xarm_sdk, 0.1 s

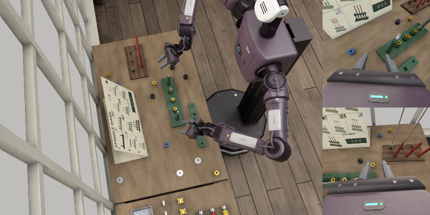R 527 -171 177, 71 5 -71, 7 -100 0, 34. L 479 208 96, 55 -46 -70, -64 -77 0, 52. Base. Camera 684 774 1744, -6 -39 -92, -98 20 -2
right.set_servo_cartesian([527.5, -171.1, 177.3, 180.0, -45.0, 4.0])
right.set_gripper_position(264)
left.set_servo_cartesian([479.3, 207.8, 96.0, -179.9, -45.5, -40.1])
left.set_gripper_position(399)
base.move(0.0, 0.0, 0.0)

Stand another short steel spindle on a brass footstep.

right.set_servo_cartesian([569.9, -198.3, 179.6, 179.9, -44.9, 2.5])
left.set_servo_cartesian([479.2, 207.9, 95.8, -180.0, -45.5, -40.1])
base.move(0.0, -0.1, 0.0)
